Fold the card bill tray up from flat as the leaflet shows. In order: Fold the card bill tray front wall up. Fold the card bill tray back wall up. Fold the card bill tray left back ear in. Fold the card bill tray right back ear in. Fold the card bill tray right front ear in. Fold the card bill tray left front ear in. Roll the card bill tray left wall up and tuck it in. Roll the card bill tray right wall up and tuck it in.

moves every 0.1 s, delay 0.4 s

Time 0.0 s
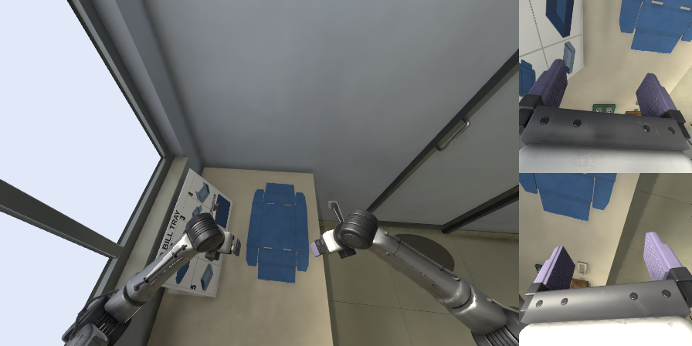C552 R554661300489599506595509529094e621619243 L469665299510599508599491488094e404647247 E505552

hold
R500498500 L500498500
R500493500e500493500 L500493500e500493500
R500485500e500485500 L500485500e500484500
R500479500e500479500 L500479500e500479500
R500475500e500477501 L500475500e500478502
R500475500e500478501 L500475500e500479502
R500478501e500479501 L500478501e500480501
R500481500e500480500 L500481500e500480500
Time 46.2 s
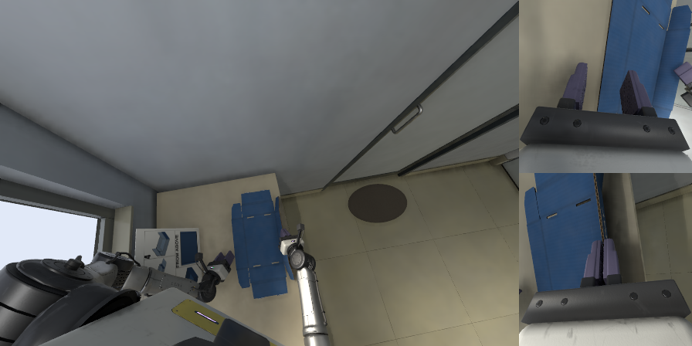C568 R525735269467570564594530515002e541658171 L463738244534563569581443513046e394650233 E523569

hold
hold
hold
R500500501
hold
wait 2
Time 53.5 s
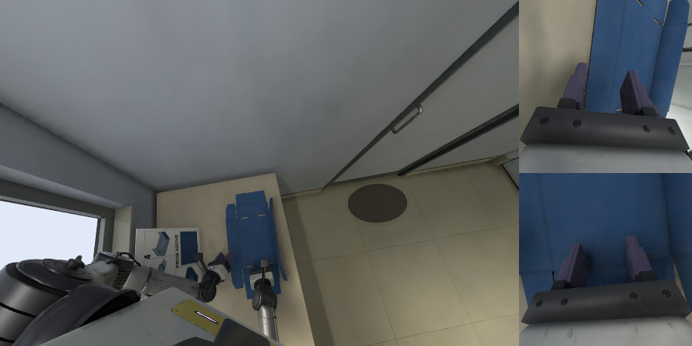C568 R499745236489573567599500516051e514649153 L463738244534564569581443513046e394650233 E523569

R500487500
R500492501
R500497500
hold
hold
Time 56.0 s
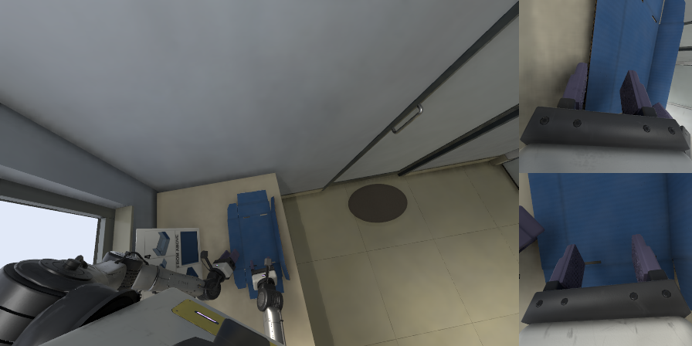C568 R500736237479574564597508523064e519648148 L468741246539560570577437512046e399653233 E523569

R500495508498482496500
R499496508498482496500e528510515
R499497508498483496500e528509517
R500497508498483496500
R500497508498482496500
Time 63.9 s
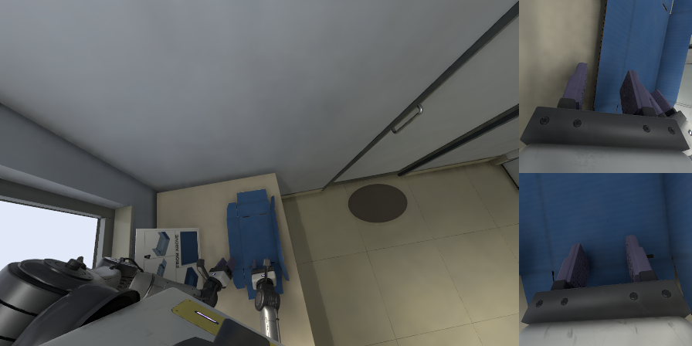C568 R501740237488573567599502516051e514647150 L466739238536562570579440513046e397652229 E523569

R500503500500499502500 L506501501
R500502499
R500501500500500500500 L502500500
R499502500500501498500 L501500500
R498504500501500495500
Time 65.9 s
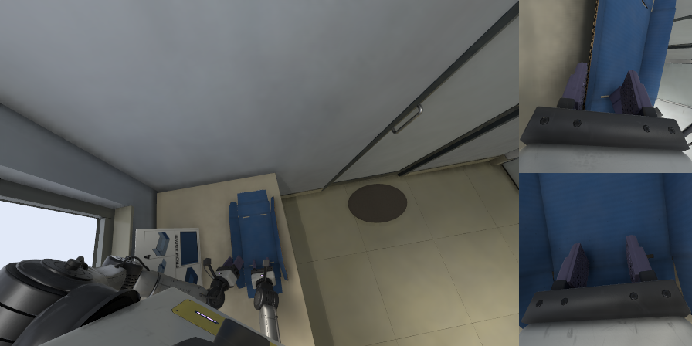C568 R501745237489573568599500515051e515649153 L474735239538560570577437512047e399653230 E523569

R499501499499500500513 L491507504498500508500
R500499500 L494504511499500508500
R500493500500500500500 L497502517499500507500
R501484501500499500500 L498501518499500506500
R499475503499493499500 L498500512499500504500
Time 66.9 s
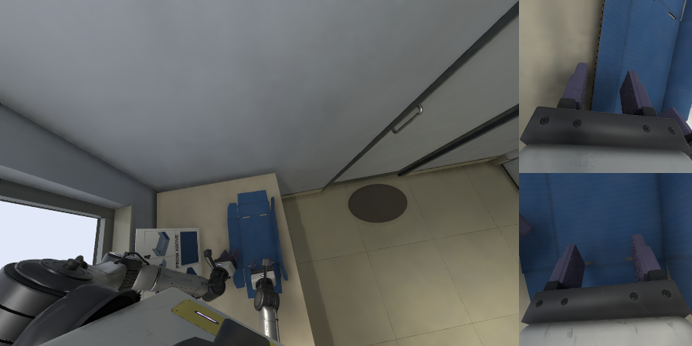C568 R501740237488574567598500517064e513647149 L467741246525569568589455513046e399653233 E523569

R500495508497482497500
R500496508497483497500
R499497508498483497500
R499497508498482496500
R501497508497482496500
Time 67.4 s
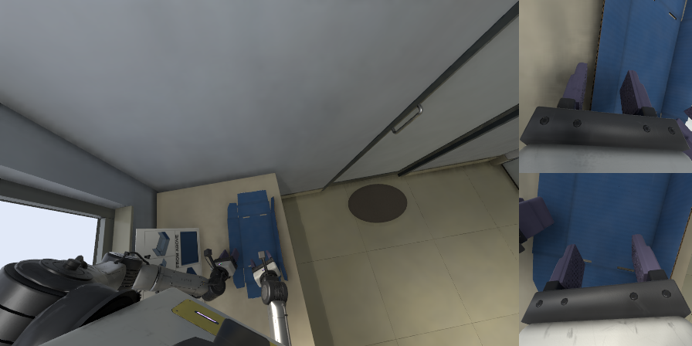C568 R500730242472579555586495551064e523649148 L467741247525570567589456513046e399653233 E523569

R500497508497483497500e526508521
R501498508497483497500
R501499507497482496500
R501500507497482496500
R501501507497482497500
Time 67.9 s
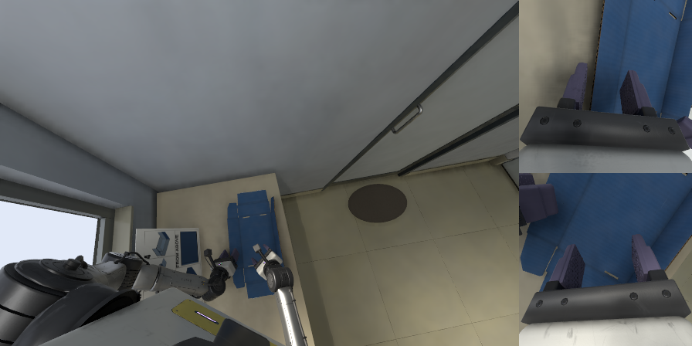C568 R500728246462583540564492576064e537654156 L467741246525570567589456513046e399653233 E523569

R501502508497483497500
R501503508497483496500
R500505507497482496500
R501509506497482497500
R501517505497483497500
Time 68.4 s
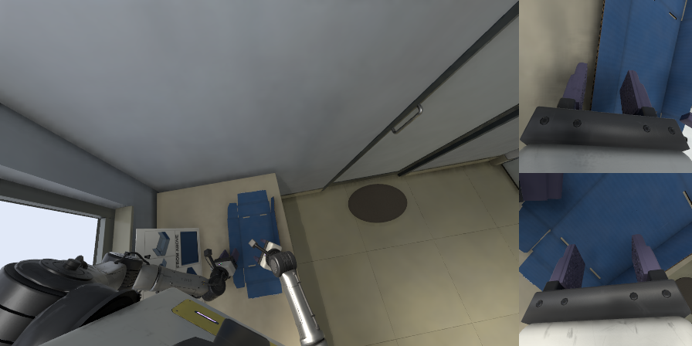C568 R500727250458588522535493594064e548657169 L467741246525570567589456513046e399653233 E523569

R501524503497485497500
R500526500497488497500
R500524499498492498500e498500520
R500514499500496499500
R501504500
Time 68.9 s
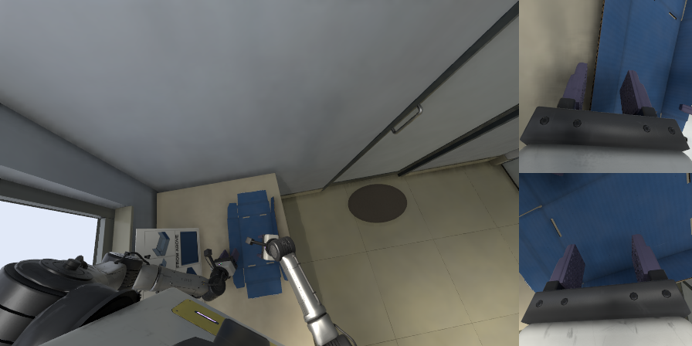C568 R501732254460591503502497600064e551659184 L467741247525570567589456513046e399653233 E523569

R500500499500500500500
hold
R500501501
R500507501
R500513500
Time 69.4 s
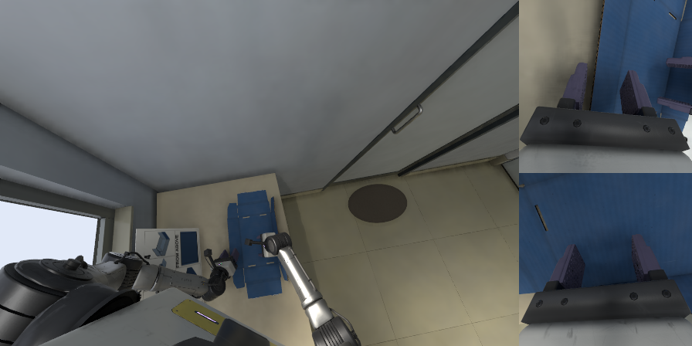C568 R501742254463593496489500599064e551659192 L467741247525570567589456513046e399653233 E523569

R500514500 L501502500
R500511500 L502503500
R500508500 L505502501
R500510500 L506501502
hold
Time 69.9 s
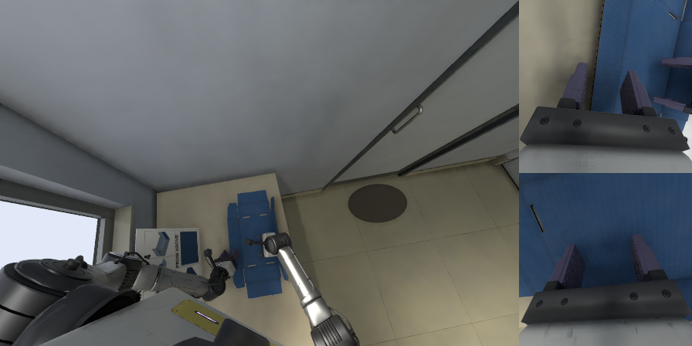C568 R501745254463593496489500599064e549659193 L467741247525570567589456513046e399653233 E523569

hold
hold
hold
R500511500 L503499502
L506497502
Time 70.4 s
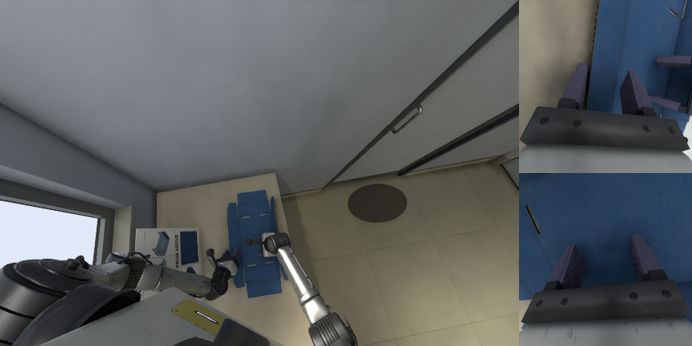C568 R501746254463593496489500599064e548659194 L469742247524570567589456513046e401653233 E523569

L506493502
L506488502
L507484503501500500500
L510483503
L514484503500500499500
L516485503500500498460
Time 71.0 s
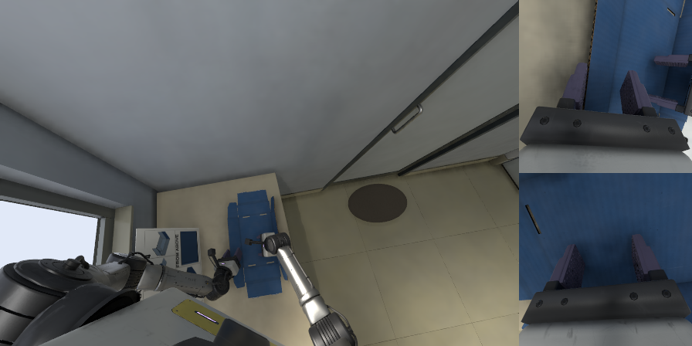C568 R501746254463593496489500599064e548659194 L471741247524570567589456514047e401654233 E523569

L519489504501500497460
L521493504501500497460
L524498505
L523502504500500498460
L518507504500500499466
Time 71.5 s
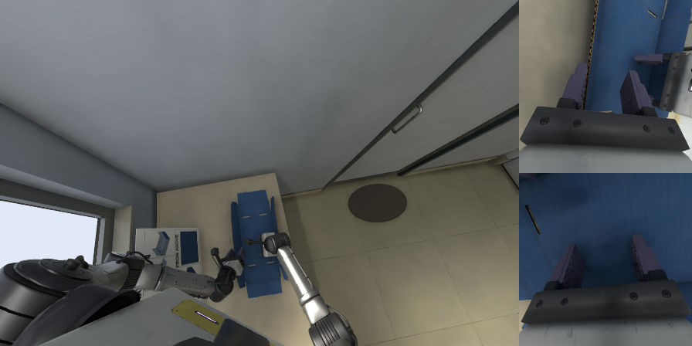C568 R501746254463593496489500599064e548659194 L476733248525570567589456514047e401653233 E523569

L514512503500500499500e518505503
L510515503
L509515503
L510515502
L510515502
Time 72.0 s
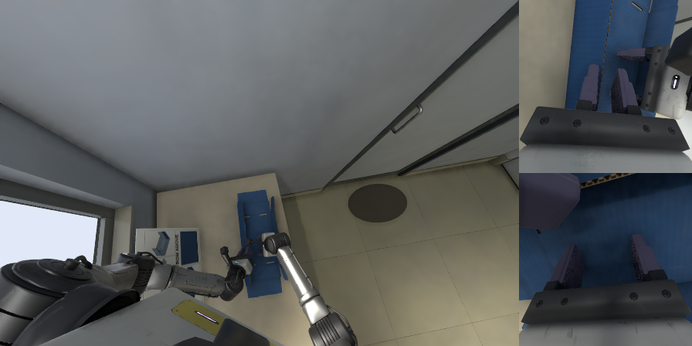C568 R501746254463593496489500599064e548659194 L486734249526569568588454514016e408656233 E523569

L509513502
L507511502
L497501501
L483488499
R500510500 L473479497499500504500
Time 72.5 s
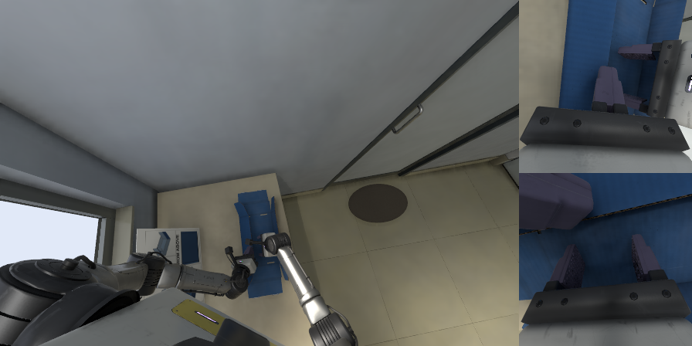C568 R501746254464593496489500599064e549659194 L489738250526568569587453513000e415657233 E523569

R500509500 L471476497499500508500
L478477498499500510500
L485481499499500511500
L492489500499500507500
hold
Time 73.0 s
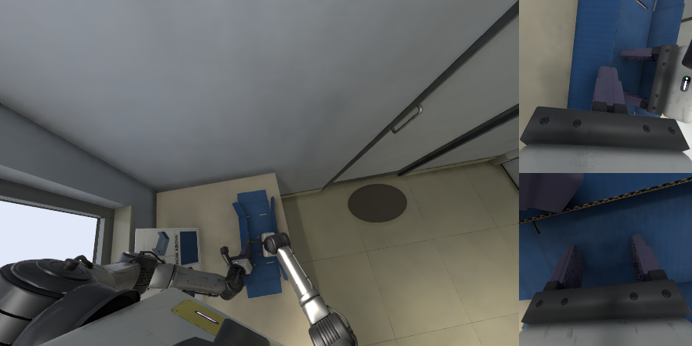C568 R501746254463593496489500599064e548659194 L484734249525569568588455514000e407655233 E523569

hold
hold
L496499487499497504500
L493499472498493508500
L493499462497492511500
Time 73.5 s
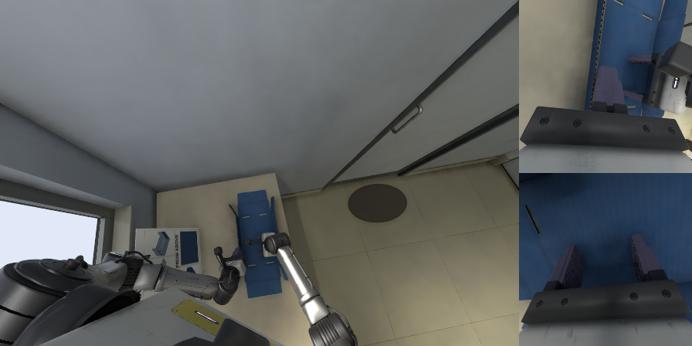C568 R501746254463593496489500599064e548659194 L477726248516574566593467514000e400653233 E523569

L491499462496491512500e513503473
L486501466496490512500
L482505473496490511500
L481514480497492510500
L482524487497493509500
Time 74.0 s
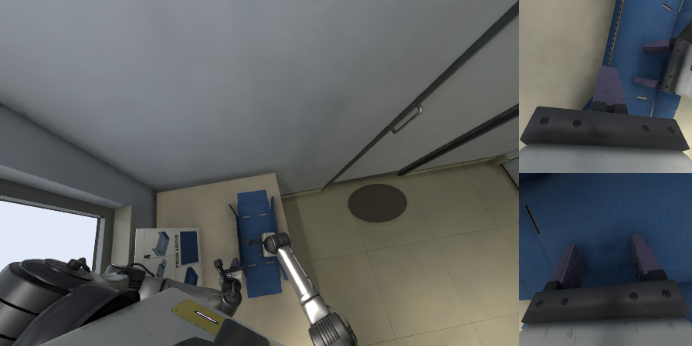C568 R501746254463593496489500599064e548659194 L475726235500577564595480524000e403654225 E523569

L489528494
L496526499499498502500
L500516501
hold
hold
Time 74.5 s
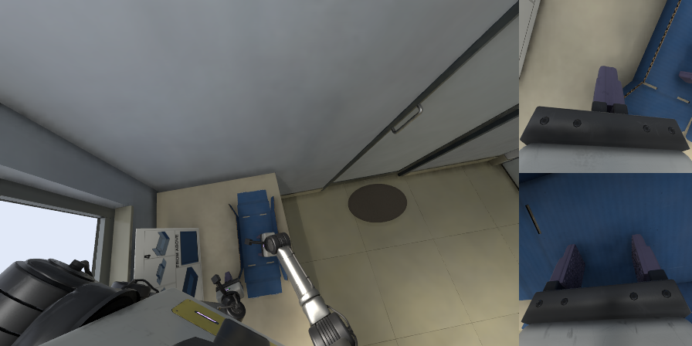C568 R501746254463593496489500599064e548659194 L466733223476579557592499540000e408654215 E523569

hold
L518497492
L537494485
L545493490
L538495501
L531496510
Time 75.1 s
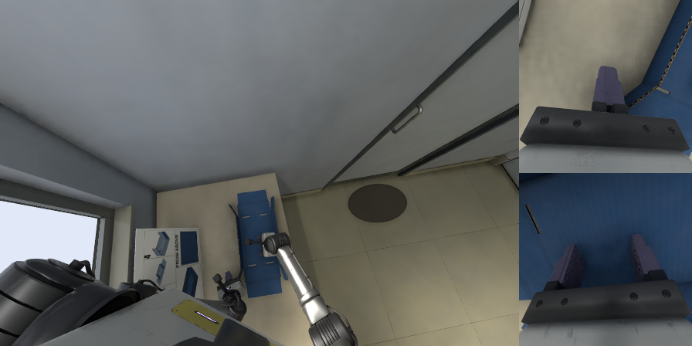C568 R501746254463593496489500599064e548659194 L466739223475579556591500540000e412655214 E523569

L525497516
L517497527
L511497536
L500498538
R500509499 L490499533
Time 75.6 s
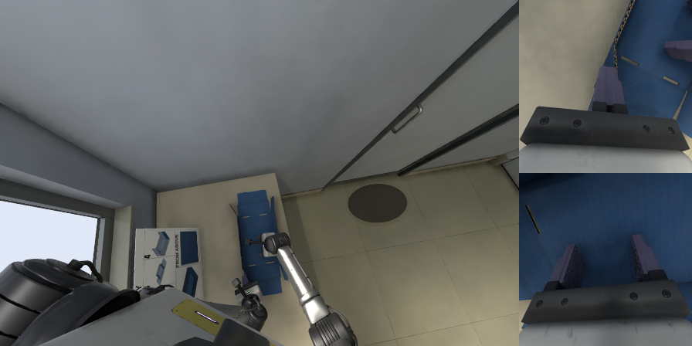C568 R501746254463593496489500599064e548659194 L485736221475579556591500540000e429657211 E523569

L481501525
L478502519
L479503513e481499511
L482500508
L489486506501502500500
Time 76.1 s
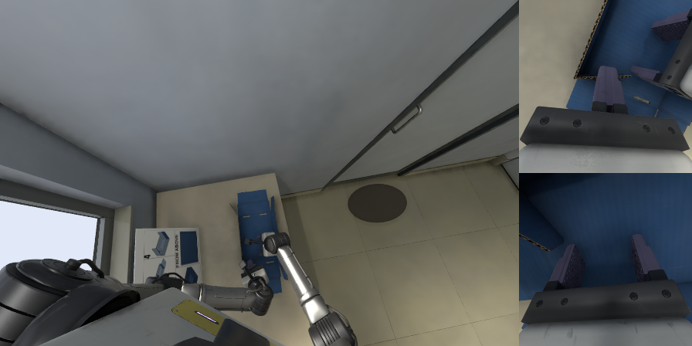C568 R501746254463593496489500599064e548659194 L489734237475579556591500541000e429658219 E523569

L491475509501504501500
L488479517501510501500
L486489524502515500500
L482495529502517500500
L482497529502518500500
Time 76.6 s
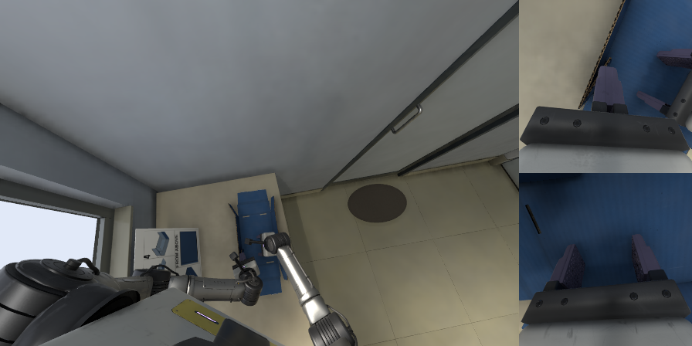C568 R501746254463593496489500599064e548659194 L481732243476579557592499539000e419658224 E523569

L482499532502518500500
L483500536502518500500
L485501542502517500500
L486502546501516500500
L486503548501515500500
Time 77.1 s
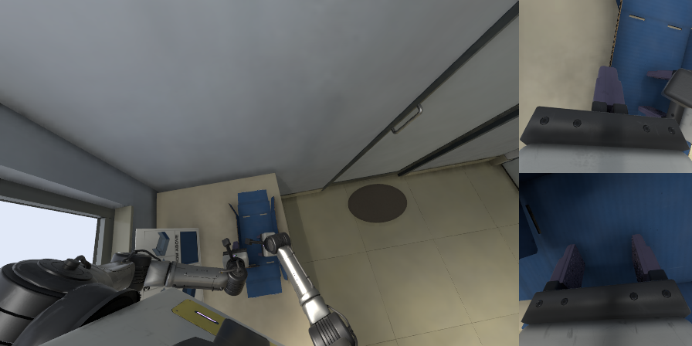C568 R501746254463593496489500599064e548659194 L473726256492577563599499514000e403654236 E523569

L485504547501515500500
L487509543501515500500
L489515537501513500500
L493523522501508500500
L497527507501504500500
